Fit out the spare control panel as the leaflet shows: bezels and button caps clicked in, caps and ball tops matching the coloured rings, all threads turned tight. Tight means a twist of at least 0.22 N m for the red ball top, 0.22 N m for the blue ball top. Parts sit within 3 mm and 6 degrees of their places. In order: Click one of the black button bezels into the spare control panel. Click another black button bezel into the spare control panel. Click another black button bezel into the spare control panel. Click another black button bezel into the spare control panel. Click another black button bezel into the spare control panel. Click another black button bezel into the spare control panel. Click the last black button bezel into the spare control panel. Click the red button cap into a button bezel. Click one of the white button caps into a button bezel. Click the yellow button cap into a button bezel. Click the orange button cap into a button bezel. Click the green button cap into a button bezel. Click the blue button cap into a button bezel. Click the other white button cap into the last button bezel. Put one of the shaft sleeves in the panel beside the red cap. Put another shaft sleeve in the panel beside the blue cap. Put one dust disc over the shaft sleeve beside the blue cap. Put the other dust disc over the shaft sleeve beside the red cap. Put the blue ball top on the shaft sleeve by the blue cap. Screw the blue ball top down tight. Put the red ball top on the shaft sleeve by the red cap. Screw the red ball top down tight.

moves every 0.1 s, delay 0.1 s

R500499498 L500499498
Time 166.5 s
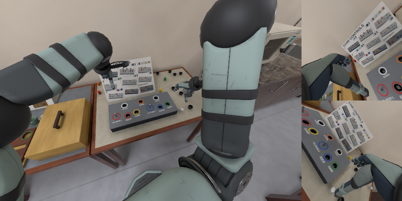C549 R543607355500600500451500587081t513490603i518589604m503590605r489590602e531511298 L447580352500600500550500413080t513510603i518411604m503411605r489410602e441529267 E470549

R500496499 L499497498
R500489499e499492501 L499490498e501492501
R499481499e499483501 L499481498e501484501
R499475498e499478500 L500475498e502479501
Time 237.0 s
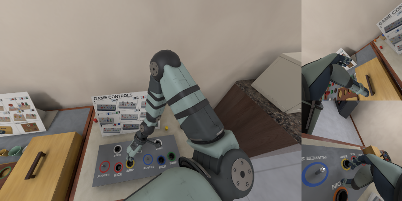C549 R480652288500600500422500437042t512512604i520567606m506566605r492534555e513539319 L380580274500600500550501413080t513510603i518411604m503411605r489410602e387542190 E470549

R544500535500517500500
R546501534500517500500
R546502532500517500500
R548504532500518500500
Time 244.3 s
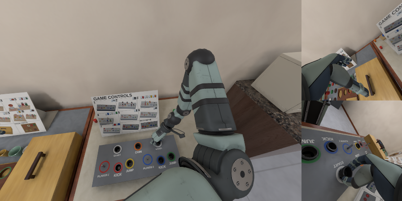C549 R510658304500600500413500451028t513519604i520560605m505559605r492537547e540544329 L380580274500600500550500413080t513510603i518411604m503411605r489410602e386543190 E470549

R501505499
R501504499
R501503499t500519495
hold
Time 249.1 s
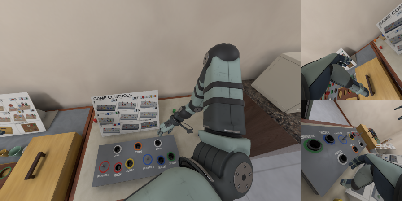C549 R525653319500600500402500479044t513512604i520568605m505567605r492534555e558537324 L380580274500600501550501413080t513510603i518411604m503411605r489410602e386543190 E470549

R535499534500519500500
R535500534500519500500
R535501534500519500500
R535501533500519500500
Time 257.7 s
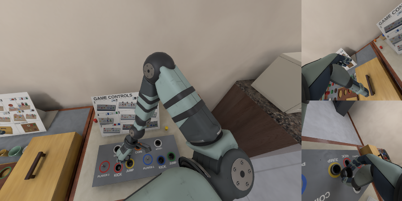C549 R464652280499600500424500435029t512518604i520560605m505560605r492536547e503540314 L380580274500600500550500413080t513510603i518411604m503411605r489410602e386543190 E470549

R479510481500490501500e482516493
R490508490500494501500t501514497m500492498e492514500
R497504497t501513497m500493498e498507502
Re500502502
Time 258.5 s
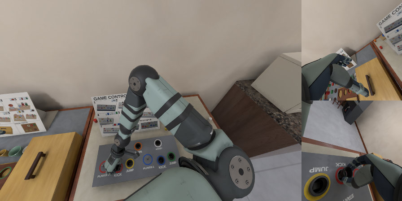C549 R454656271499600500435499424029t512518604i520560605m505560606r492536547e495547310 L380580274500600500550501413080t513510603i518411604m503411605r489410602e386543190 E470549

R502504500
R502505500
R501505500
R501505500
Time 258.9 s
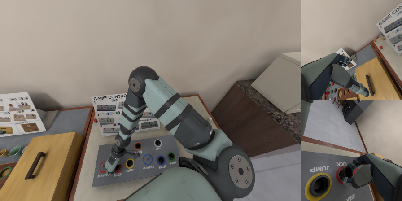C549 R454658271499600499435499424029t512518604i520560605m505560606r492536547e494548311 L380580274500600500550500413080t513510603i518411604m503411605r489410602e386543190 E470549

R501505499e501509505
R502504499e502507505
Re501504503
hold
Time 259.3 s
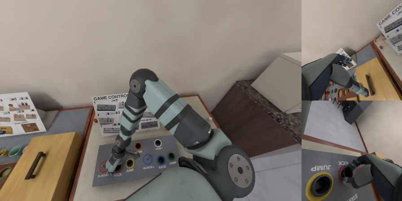C549 R454660271499600499435499424029t512518604i520559605m505560605r492536547e495550312 L380580274500600500550500413080t513510603i518411604m503411605r489410602e386542190 E470549

R501500499
hold
R501500500t501507499i500497499m500496499
R501500500t500501500i500499500m500499500
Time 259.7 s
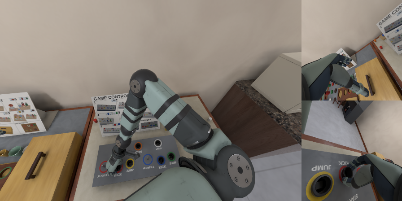C549 R454661271499600500435499424029t512518604i520559605m505560605r492536547e494551312 L380580274500600500550501413080t513510603i518411604m503411605r489410602e386543190 E470549

Rt500499500i500501500m500501500
R501499500
R501496500t500500499i500501500m500501500
R501491500t500499500i500501500m500501500
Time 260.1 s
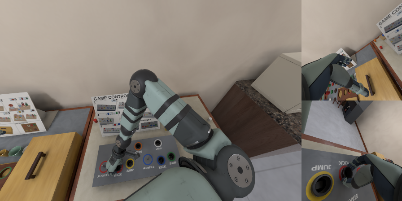C549 R454661272499600499435499424032t512516605i520561605m505561606r492536547e494551312 L380580274500600500550500413080t513510603i518411604m503411605r489410602e386543190 E470549

R502491500t500496500i500504500m500505500
Rm500504500
Rt500498500r500499502
R501499500r500499504
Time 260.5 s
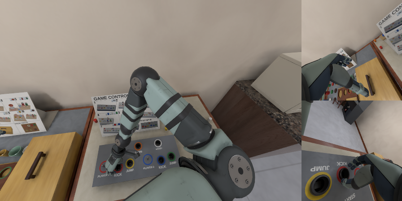C549 R454658272499600500435499424039t512513604i520564606m505565606r492536547e495548312 L380580274500600500550500413080t513510603i518411604m503411605r489410602e386543190 E470549

Rr500499504
Rt500504500i500496500m500496499r500499507
R501499499t500508500i500493500m500492499
Rt500510500i500490500m500489500r500499504
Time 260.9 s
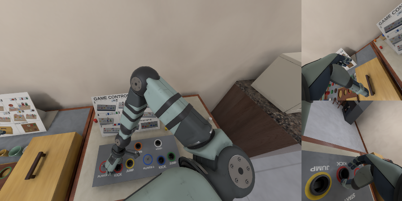C549 R454658272499600499435499424036t512515604i520563606m505564605r492534553e495548312 L380580274500600500550500413080t513510603i518411604m503411605r489410602e386543190 E470549

Rt500510500i500494500m500495500
Rt500504500i500494500m500495500
Rt500503500m500497500
Rt501506498i499495499m500495499r500500499
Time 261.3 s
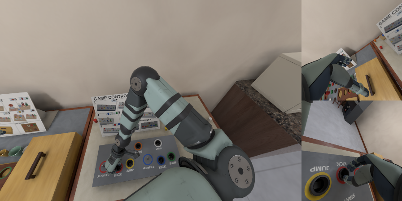C549 R454658272499600499435499424018t512524604i520554606m505555605r492534556e495548312 L380580274500600500550500413080t513510603i518411604m503411605r489410602e386543190 E470549

R501500500t500499500i500499500m500499500r500501500
Rt500501500i500499500m500499500r500501500
R502501500t501511497i499494498m499494498r500500499
Rt500499500i500501500m500500501r500499500
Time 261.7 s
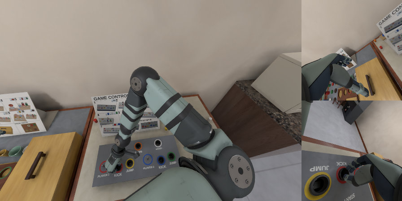C549 R454658272499600499435499424014t513526604i520552605m505552605r492534555e495549312 L380580274500600500550500413080t513510603i518411604m503411605r489410602e386543190 E470549

Rt500498501m500501501
R501501499r500500501
hold
R501503500
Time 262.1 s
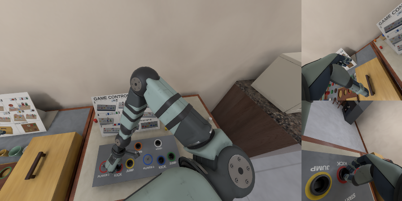C549 R454658272499600499435499424014t513526604i520552605m505552606r492534555e495549312 L380580274500600500550500413080t513510603i518411604m503411605r489410602e386543190 E470549

R501507500
R502508499
R502507500m500501500
R502507500t500501500
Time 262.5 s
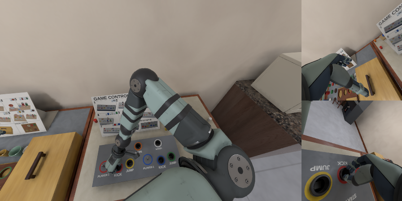C549 R453660272499600500435499424014t513525605i520552605m505552605r492534556e494550312 L380580274500600500550501413080t513510603i518411604m503411605r489410602e386543190 E470549

Rm500502500
Rm500501500
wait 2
Rt500502500
Lr500506501
Li501500500m501500500r500528499
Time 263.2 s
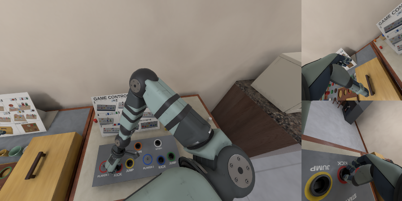C549 R453659272499600500435499424015t513525604i520553605m505553605r492534556e494550312 L380580274500600500550501413080t513510603i518411604m503411605r489411602e386543190 E470549

Li502500500r501552479
Ri501500500 Lm502500500r502548457
Lr500527459
Lr500505476
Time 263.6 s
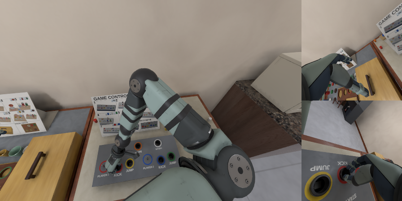C549 R453659272499600500435499424015t513525605i520552605m505553605r492534556e494550312 L380580274500600500550501413080t513510603i520411604m505411605r490465573e386543190 E470549

Lr501501492
Rt500503500 Lr501500495
R502504500t500499500i500504500m500504500 L502500504500501500500t500497501i500506501m500503500
R502496500500500500500t500498500i500506500 L503500514500502500500t500494501i500509501m500507500
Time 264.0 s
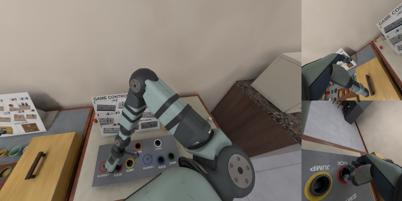C549 R453659272499600500435499424015t513526605i521553605m505553605r492534556e494550312 L380580274500600501550501413080t513511603i520411604m505411605r492467557e386543190 E470549

R504483502500503500500t500496500 L505505525500503500500t500491501i500511501m500510500
R508465507500508501500i499502500 L507515535500505500500t500489500i500511500m500511500
R513455513500512501500 L509524541500506500500t500489500i500511500m500511500
R518454518499514500500i500499500 L509529541500507500500t500489500i500511500m500511500
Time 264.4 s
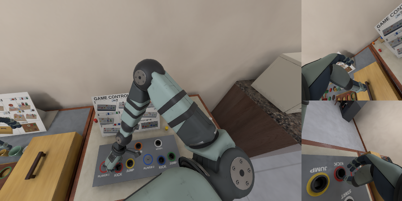C549 R456647275499600500427500431022t513522604i520558605m505557605r492534556e502538311 L382586288500600500544500410060t513498604i520427605m505424605r492466555e387538200 E470549

R522457522499514500500i500499500 L509532540501507500500t500489500i500510500m500511500
R524461525500514500500 L507533539501507500500t500489500i500504500m500510500
R525464527500513500500 L507534538501506500500t500496500i500504500m500505500
R527466528500513500500 L507535537501506500500t500497500m500504500
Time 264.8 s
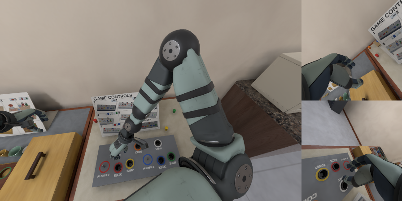C549 R465630285499600500415499448022t513522604i520557605m505557605r492534556e521523310 L385600305500600500535500406038t513486605i520435606m505436605r492466555e386539215 E470549

R528468529500513500500 L507536537501506501500t500498500e500514538
R529469530500514500500 L507536536501507501500t501487498i500507499m500507498r500500498e501518539
R529470532500514500500 L507537535500507500500t500499500i501500500m500501500r500499500e502520537
R530471532500513499500 L506538534500506500500t500501500i500499500m500499500r500500501
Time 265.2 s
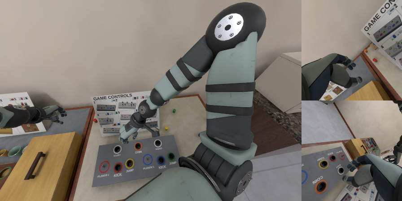C549 R477617298498600500406498466022t513522604i520557605m505557605r492534556e544514305 L387615320500600500525500403026t513479604i520441605m505441604r492466554e386545231 E470549

R530473532500513499500 L506539533501506500500r500500501
R530474533500514500500 L506540532501507500500
R527477530500512500500 L505537527501506500500
R521484522500509499500e535508494 L503528519501504500500
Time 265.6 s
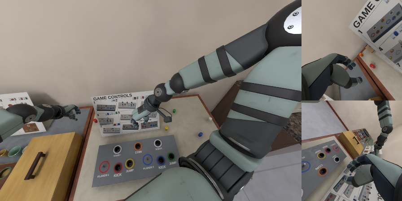C549 R488607310498600499402498482022t513522604i520557605m505557605r492534556e560512298 L388630332500600499517499401033t513484604i520438605m505438605r492466555e388552243 E470549

R516488517501507499500e547528512 L502522513501503500500
R514489515501506500500e550539519 L502519511500503500500
R515488516500506500500e541540516 L503519512500503501500
R521486523500509499500e538545513 L503529515500504501500
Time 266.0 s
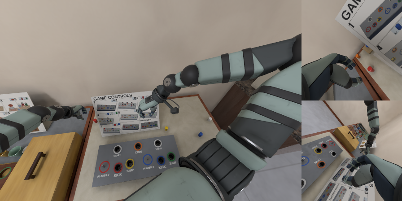C549 R496601319498600499400498494022t513522604i520557605m505557605r492534556e583526301 L389640340500600500512500401033t513484604i520438605m505438605r492466555e392561252 E470549

R528483530500512499500e536548510 L503539518500505500500
R531483534500513499500e528542507 L503545518500506500500
R530487533500513499500e518533505 L503543514501506500500
R524496525501510499500e510525505 L502537507501505500500
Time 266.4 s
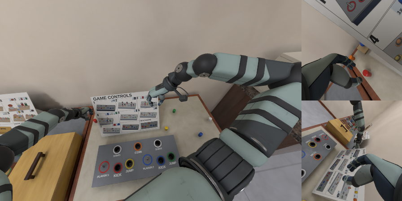C549 R508595333498600499401499512022t513522604i520557605m505557605r492534556e595544304 L390658347500600499503499400033t513484604i520438605m505438605r492466555e398575261 E470549

R516503516501507499500e505518505 L500527502501503500500
R508504507501504499500 L500514499
L499505498500501500500
hold
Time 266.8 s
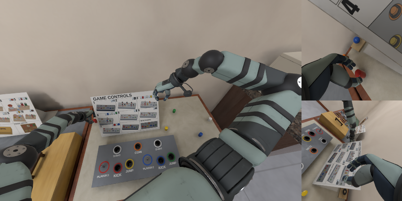C549 R512596337499600499402499518022t513522604i520557605m505557605r492534556e598550305 L390666348500600500500500400033t513484604i520438605m505438605r492466555e401582263 E470549

hold
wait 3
L500499498
R499500498
hold
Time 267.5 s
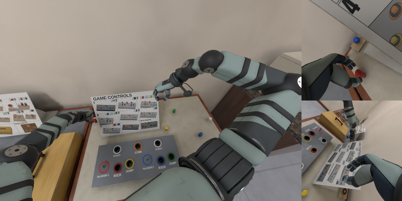C549 R512596337499600499402499518022t513522604i520557605m505557605r492534556e597550305 L390666348500600499500499400033t513484604i520438605m505438605r492466555e402582264 E470549

hold
hold
L500504499t500497500i500503500m500503500
L499508500t500495500i500505500m500505500
L499509500i500505500
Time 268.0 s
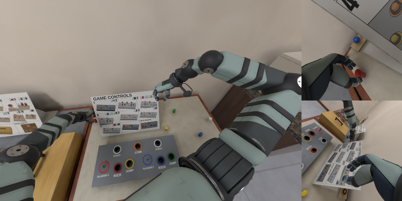C549 R512596337499600499402499518022t513522604i520557605m505557605r492534556e597550305 L390667349500600499500499400029t513482604i520440605m505440605r492466555e403584264 E470549

R500499499 L499506499t500496500i500505500m500505500
L501504498t500496500i500505500m500505500
Li500505500
Lt500496500i500505500m500505500
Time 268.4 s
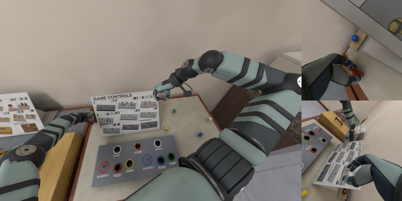C549 R512596338499600499402499518022t513522604i520557605m505557605r492534556e597550305 L390669349500600500500499400020t513478604i520446606m505445605r492466555e404586265 E470549

Lt500497499i500502499m500501499
Lt501490497i499504498m500504498r500500498
Lt501483495i499507497m500506497
Lt501482494i499508497m499508497r500500497
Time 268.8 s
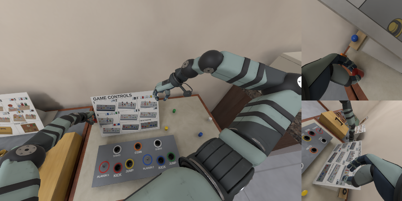C549 R512596338499600499402499518022t513522604i520557605m505557605r492534556e597550305 L390669349500600499500499400017t513476604i520447605m506446605r492466554e404586265 E470549

Li499509498
L500497498r500500498
L500489495501502500500i498510497m500508497r500500498
L500479489501506500500m500509497r500500498
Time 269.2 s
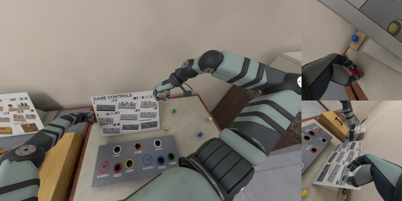C549 R512596338499600499402499518022t513522604i520557605m505557605r492534556e597550305 L390669349500600500500500400016t513475604i520447606m504446605r492466552e404586265 E470549

L502473475500511500500
L506471461500515500500r500500498
L512474453500517499500
L516478450500517499500e475474464
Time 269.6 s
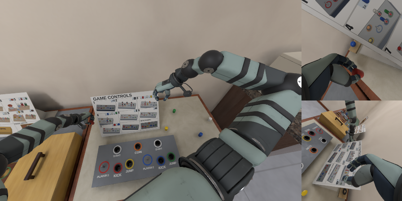C549 R512596337499600499402499518022t513522604i520557605m505557605r492534556e597550305 L393657335500600500479500402016t513476604i520447605m504447605r492466549e391570252 E470549

L520482451500517500500r500499498e479479463
L524485452500518500500
L528488453499518500500
L530489455499517500500
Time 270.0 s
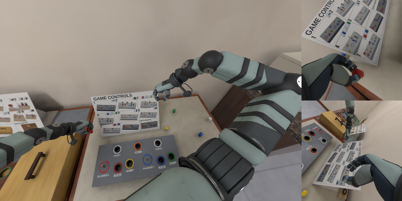C549 R512596338499600499402499518022t513522604i520557605m505557605r492534556e597550305 L403651315500600501456500410016t513476604i520447605m504447605r492465547e383561237 E470549

L533490456499517500500r500499499
L535492458499517499500
L537494459499518499500e496494483
L538495461500518500500
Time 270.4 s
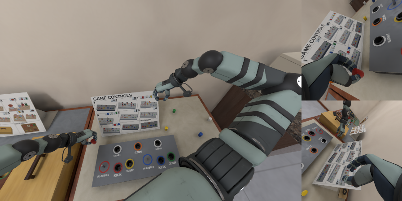C549 R512596338499600499402499518022t513522604i520557605m505557605r492534556e597550305 L416648299500600500437500422016t513476604i520447605m504447605r492464547e381556230 E470549

L540495463500517500500
L542497464499517500500
L543499466499517500500
L544501468500517500500
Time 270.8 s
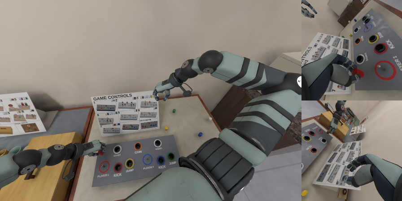C549 R512596338499600499402499518022t513522604i520557605m505557605r492534556e597550305 L435646282500600500418500443016t513476604i520447605m504447605r492464546e381554227 E470549

L543504471500516499500e504504517
L540507474500515499500e505508521
L531510480500512500500e506510522
L520512487500509500500
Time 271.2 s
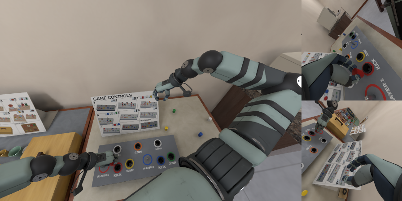C549 R512596338499600499402499518022t513522604i520557605m505557605r492534556e597550305 L451649272500600500408500462016t513476604i520447605m504447605r492464546e383556235 E470549

L510508493
hold
hold
hold
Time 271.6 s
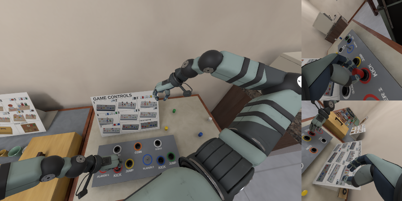C549 R512596338499600499402499518022t513522604i520557605m505557605r492534556e597549305 L454651270500600500406500465016t513476604i520447605m504447605r492464546e384557238 E470549

hold
L500500500500501500500
L499500500
L499500500500500500500
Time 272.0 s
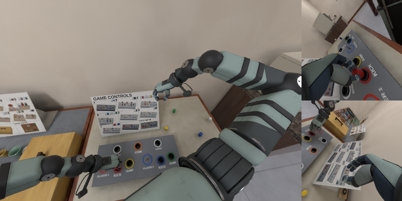C549 R512596338499600499402499518022t513522604i520557605m505557605r492534556e597549305 L454651271500600500406500466016t513476604i520447605m504447605r492464546e384557238 E470549

hold
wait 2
L501500498
L501501498
L501503498
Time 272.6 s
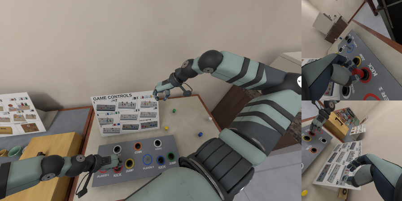C549 R512596338499600499402499518022t513522604i520557605m505557605r492534556e597549305 L454652271500600500406500466016t513476604i520447605m504447605r492464546e384558238 E470549

L500505499
L500506499
L500506498
L500505498
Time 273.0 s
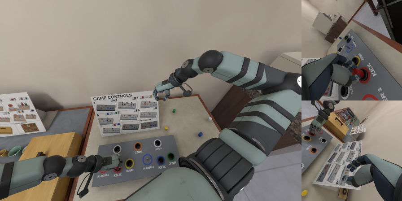C549 R512596338499600499402499518022t513522604i520557605m505557605r492534556e597549305 L454654271500600500406500466016t513476604i520447605m504447605r492464546e384560239 E470549

L500505499
L500506499
L500506499
L500505499
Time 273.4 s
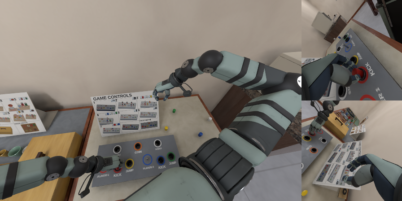C549 R512596338499600499402499518022t513522604i520557605m505557605r492534556e597549305 L454656271500600500406500466016t513476604i520447605m504447605r492464546e384561240 E470549

L500505499
L500504499
hold
hold
